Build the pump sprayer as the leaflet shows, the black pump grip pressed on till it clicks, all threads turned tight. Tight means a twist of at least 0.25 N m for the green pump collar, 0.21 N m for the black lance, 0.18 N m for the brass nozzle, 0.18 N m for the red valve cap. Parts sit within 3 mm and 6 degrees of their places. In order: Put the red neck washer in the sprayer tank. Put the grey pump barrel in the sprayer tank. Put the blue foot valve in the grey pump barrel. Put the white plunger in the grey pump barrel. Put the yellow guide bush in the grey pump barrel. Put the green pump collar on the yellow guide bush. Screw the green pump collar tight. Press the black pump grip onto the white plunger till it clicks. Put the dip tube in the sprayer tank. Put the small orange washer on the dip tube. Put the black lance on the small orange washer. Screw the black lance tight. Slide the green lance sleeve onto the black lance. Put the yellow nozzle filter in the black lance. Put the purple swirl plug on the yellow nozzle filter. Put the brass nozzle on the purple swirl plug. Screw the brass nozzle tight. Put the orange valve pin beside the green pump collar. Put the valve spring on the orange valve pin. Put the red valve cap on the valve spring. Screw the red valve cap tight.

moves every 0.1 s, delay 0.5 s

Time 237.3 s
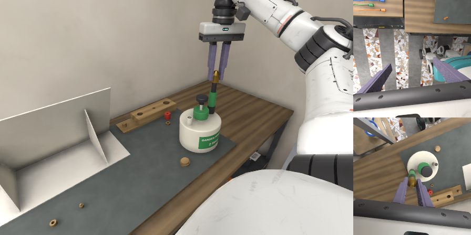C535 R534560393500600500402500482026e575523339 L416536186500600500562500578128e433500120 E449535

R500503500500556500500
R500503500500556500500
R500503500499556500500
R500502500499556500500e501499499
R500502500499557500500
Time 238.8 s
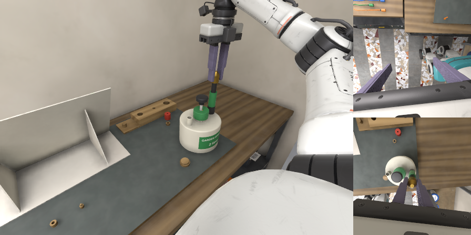C535 R534560394500600501593500537026e576524339 L415537186500600500562500578128e433501120 E449535

R500502499499555501500
R500502499499555500500e501497499
R499502499499556500500
R499502499499556500500
R500502499499556500500
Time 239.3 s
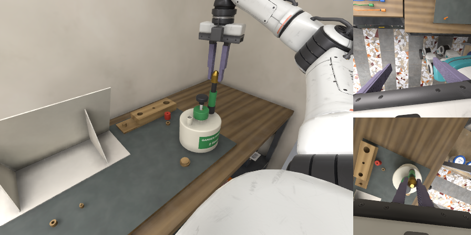C535 R534560393500600500572500430026e576523339 L416536186500600500562500578128e433500120 E449535

R500502499499556500500
R500502500499543500500
R500502500499521501500
hold
hold
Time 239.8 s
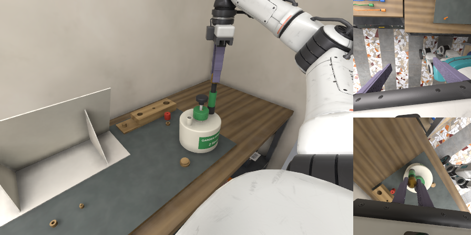C535 R534560393500600500486500401026e576523339 L415536186500600500562500578128e433501120 E449535

R499501499499499500510
R499501500499499500508
hold
R500501500500500501500
R500500499500496501500
R500500499500478500500e501498499
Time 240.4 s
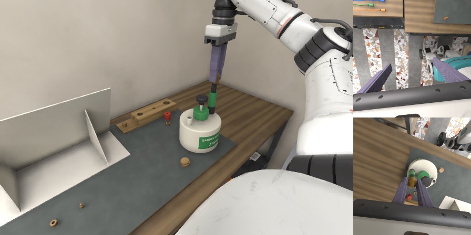C535 R534560394500600500440500420026e576524339 L416536186500600500562500578128e433501120 E449535

R500500500500459500500
R500500501500450500500
R501500500500448500500
R500500500500448500500e501498498
R500500500500448500500
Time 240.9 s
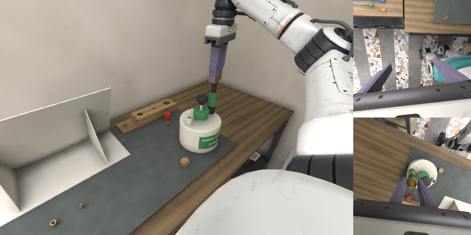C535 R534561393499600499442499418034e576524339 L416536186500600500562500578128e433501120 E449535

R500499500500448501500
R500500500500448500500
R500501500500448500500
R500501500500448500500e501499499
R500500500500448500500
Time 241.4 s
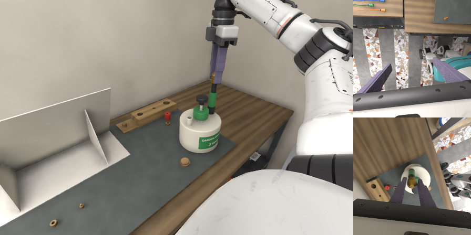C535 R534561393500600499535499406034e576523339 L415536186500600500562500578128e433501120 E449535

R500499500500448501500
R500500500500448500500
R500500500500448500500e501498498
R500500500500448500500
R500500500500448501500
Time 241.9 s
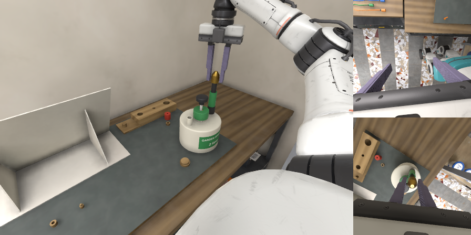C535 R534561393500600499595500468034e576524339 L416536186500600500562500578128e433501120 E449535

R500500500501448500500
R500500500501448500500
R500500500500448500500
R501501500500448500500e501497499
R500500500500448500500
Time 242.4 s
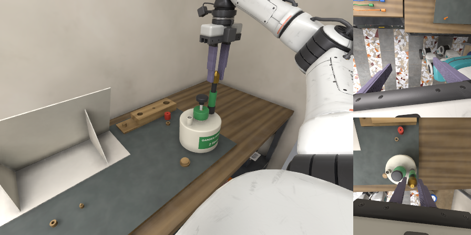C535 R534561393500600499573500568034e576524339 L416536186500600500562500578128e433500120 E449535

R500499500500448501500
R500500500500448500500
R500500500501451500500
R500499500500462500500
R500499500500475500466
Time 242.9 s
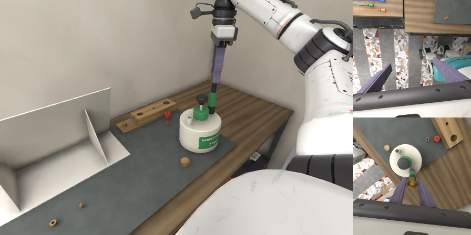C535 R534561393500600500485500599034e576524339 L416536186500600500562500578128e433500120 E449535

R499499500500487500500
R500499500
hold
hold
hold
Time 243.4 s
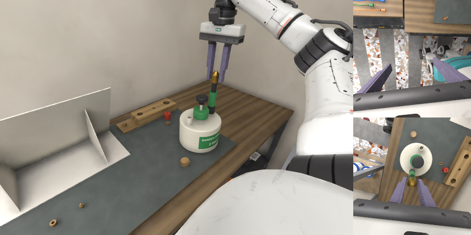C535 R534560393500600500419500558034e576524339 L416536186500600500562500578128e433500120 E449535

R500500500500502500500
R500502500500509500500
R499504500500518500500e502500499
R500505500500533500500e503500499
R500505500500546500500e503502499
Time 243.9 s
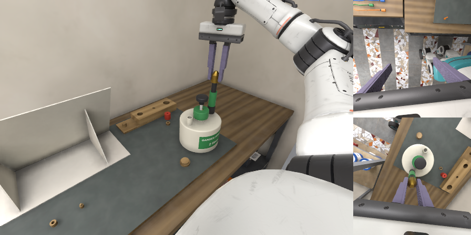C535 R534560393500600500413500549026e575524339 L416536186500600500562500578128e433500120 E449535

R500505500500552500500e502501499
R500505500500553500500
R500505500500554500500
R500505499499554500500
R500505499499554500500
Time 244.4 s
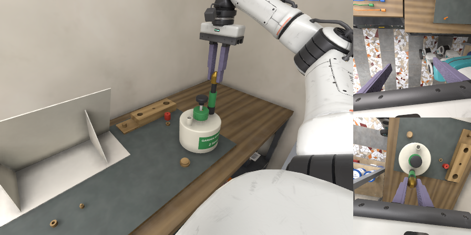C535 R534561393500600500444500583026e576524339 L415537186500600500562500578128e433501120 E449535

R500504499499554500500e502500499
R500504499499554500500e502499499
R500504499499553500500e501501500
R500504498499553500500e501501500
R500504498499554500500
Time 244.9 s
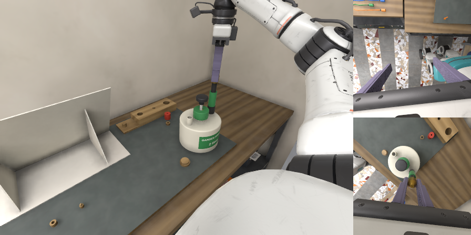C535 R534560394500600501530500595026e576524339 L416536186500600500562500578128e433500120 E449535

R500504498499554500500
R499504498499554500500
R499504498499554501500
R499504498499553501500e501500500
R499504499499553501500e501497499
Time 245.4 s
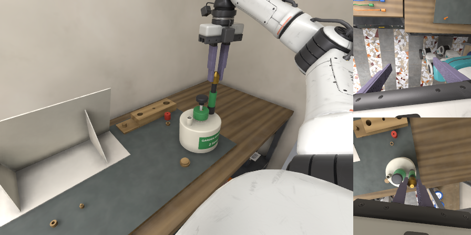C535 R534561394500600501596500527026e576524339 L415537186500600500562500578128e433501120 E449535

R499504499499554501500
R498504498499554501500
R498504499499550501500
R498504499499532501500
hold
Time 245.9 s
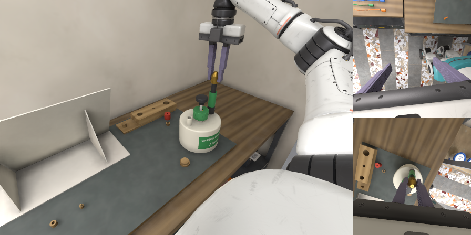C535 R534560394500600500575500434026e575524339 L415536186500600500562500578128e432501120 E449535

R501504500499502500500
hold
hold
R501504500499507500500
R501504500499512500500
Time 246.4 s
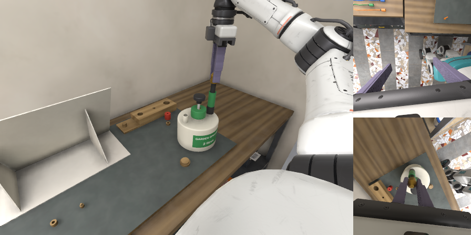C535 R534560393500600500508500400026e576524339 L416536186500600500562500578128e433500120 E449535

R501504500499509500500
hold
hold
R501502500
R501500500499502500510
R501500500499501500508
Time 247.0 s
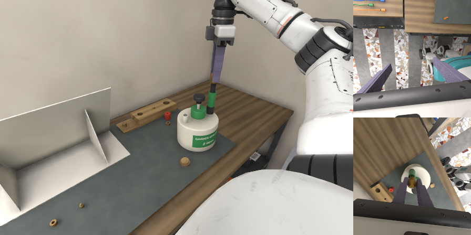C535 R533560393499600500500500400026e576524339 L416536186500600500562500578128e433500120 E449535

R501500500
hold
hold
hold
R500498500
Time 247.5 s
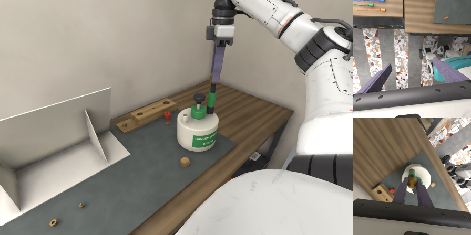C535 R534560393499600500497500400026e576524339 L416536186500600500562500578128e433500120 E449535

R500489500
R500479500e495484498
R499474500e493476496
R497475499e492476495
R483484492500495499500
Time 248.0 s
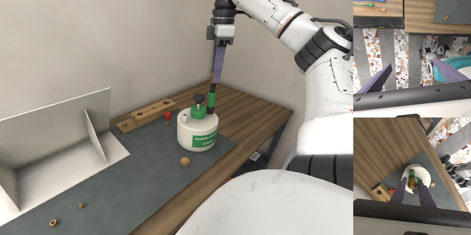C535 R534560393499600499496499400034e576524339 L416536186500600500562500578128e433500120 E449535

R467495484500490499500
R457506479501487500500
R454513476500486501488
R453517474500485501500
R453518472500485500500
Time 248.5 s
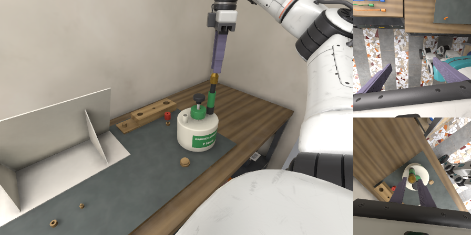C535 R533550393499600499496499400034e572515338 L415537186500600500562500578128e433501120 E449535

R454519471499485500500
R455519470499485501500e483494503
R456520469500485502500e483493502
R457519468500485501500e480494502
R458520466499485501500e476495503
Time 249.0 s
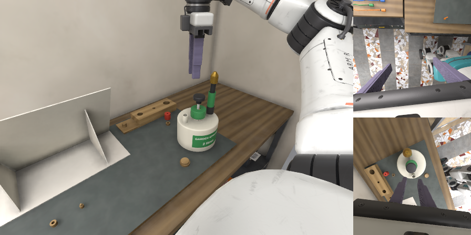C535 R511553382500600500520500402034e567513339 L416536186500600500562500578128e433500120 E449535

R459520465499485501500e475495502
R460520464500485501500e473495501
R461519463500484501500e471496501
R463519461499484501500e469496500
R465520461499485501500e468497498
